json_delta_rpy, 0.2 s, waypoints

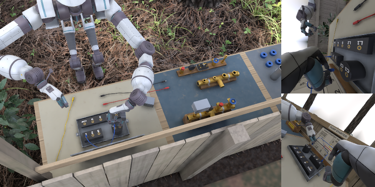R 808 -211 192, 42 23 -88, 76 44 48, 12, tips 24 35 133, 26 81 135, 9 55 93. L 1000 58 131, 66 -35 -67, 43 90 -6, 0, tips 24 -44 134, 28 -69 136, 9 -56 79. Base. Camera 1549 -33 1701, -41 18 -89, 29 96 6

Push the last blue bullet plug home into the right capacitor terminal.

{"right": {"position": {"x": -0.1, "y": 0.1, "z": 0.1}, "grip": 0.11, "thumb": {"thumb_x": -0.2, "thumb_y": -0.2, "thumb_z": 0.0}, "index": {"index_x": 0.1, "index_y": -0.1, "index_z": -0.1}, "middle": {"middle_x": 0.0, "middle_y": 0.2, "middle_z": -0.6}}, "left": {"position": {"x": -0.7, "y": 0.8, "z": -12.8}, "rotation": {"roll": 0.8, "pitch": -2.3, "yaw": 0.0}, "thumb": {"thumb_x": 0.8, "thumb_y": -5.0, "thumb_z": -2.1}, "index": {"index_x": 0.7, "index_y": 4.0, "index_z": -2.1}, "middle": {"middle_x": 0.0, "middle_y": 0.0, "middle_z": 0.1}}, "base": {"forward": 0.0, "left": -0.1, "turn_left": 0.0}}
